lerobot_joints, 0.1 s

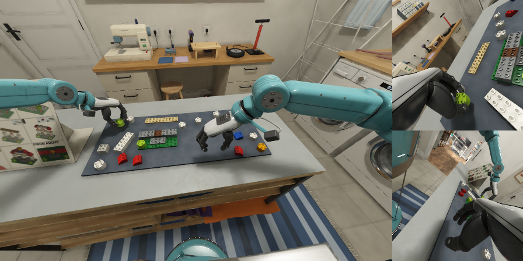R joints 95 51 -86 122 94 -56 -11, 411 -99 962, 0 0 -100, 18 98 0, 42, tips 15 18 124, 24 75 125, 7 75 125. L joints -57 137 43 83 115 -27 -3, 623 275 928, 0 0 -100, -87 49 0, 24, tips 15 -26 124, 25 -64 125, 6 -66 125. Torso joints 263. Base. Head -7 47. Camera 165 -9 1317, 68 -8 -73, -12 -99 0
{"right_j1.pos": 95.2, "right_j2.pos": 51.3, "right_j3.pos": -85.8, "right_j4.pos": 122.4, "right_j5.pos": 94.5, "right_j6.pos": -55.7, "right_j7.pos": -10.7, "right_grip.pos": 44, "right_thumb_x.pos": 15.3, "right_thumb_y.pos": 18.2, "right_thumb_z.pos": 124.2, "right_index_x.pos": 23.8, "right_index_y.pos": 75.2, "right_index_z.pos": 124.9, "right_middle_x.pos": 6.5, "right_middle_y.pos": 74.8, "right_middle_z.pos": 124.7, "left_j1.pos": -56.6, "left_j2.pos": 137.0, "left_j3.pos": 42.6, "left_j4.pos": 83.4, "left_j5.pos": 114.6, "left_j6.pos": -26.5, "left_j7.pos": -2.7, "left_grip.pos": 25, "left_thumb_x.pos": 14.7, "left_thumb_y.pos": -25.7, "left_thumb_z.pos": 124.0, "left_index_x.pos": 24.5, "left_index_y.pos": -64.3, "left_index_z.pos": 125.3, "left_middle_x.pos": 6.1, "left_middle_y.pos": -66.0, "left_middle_z.pos": 124.7, "t1.pos": 262.9, "forward.pos": 0.0, "left.pos": 0.0, "turn_left.pos": 0.0, "pan.pos": -6.9, "tilt.pos": 47.1}

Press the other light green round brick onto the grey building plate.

{"right_j1.pos": 95.2, "right_j2.pos": 51.3, "right_j3.pos": -85.8, "right_j4.pos": 122.4, "right_j5.pos": 94.5, "right_j6.pos": -55.7, "right_j7.pos": -10.7, "right_grip.pos": 44, "right_thumb_x.pos": 15.5, "right_thumb_y.pos": 18.2, "right_thumb_z.pos": 124.3, "right_index_x.pos": 23.8, "right_index_y.pos": 75.2, "right_index_z.pos": 124.9, "right_middle_x.pos": 6.6, "right_middle_y.pos": 74.9, "right_middle_z.pos": 124.7, "left_j1.pos": -53.4, "left_j2.pos": 139.4, "left_j3.pos": 42.2, "left_j4.pos": 90.5, "left_j5.pos": 112.5, "left_j6.pos": -25.9, "left_j7.pos": 0.2, "left_grip.pos": 10, "left_thumb_x.pos": 16.8, "left_thumb_y.pos": -43.4, "left_thumb_z.pos": 119.0, "left_index_x.pos": 22.3, "left_index_y.pos": -53.3, "left_index_z.pos": 122.3, "left_middle_x.pos": 6.1, "left_middle_y.pos": -58.0, "left_middle_z.pos": 121.7, "t1.pos": 262.9, "forward.pos": 0.0, "left.pos": 0.0, "turn_left.pos": 0.0, "pan.pos": -6.7, "tilt.pos": 47.1}
